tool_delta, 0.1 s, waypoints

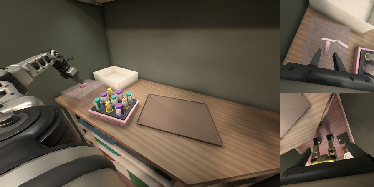R 283 165 23, 0 100 0, 72 0 -70, 110. L -430 298 597, 17 90 40, 93 0 -38, 38. Base. Head 44 34. Camera 435, 0 56 83, 100 0 0

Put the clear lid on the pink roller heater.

R500499500 L503501518 B500500500 E498501
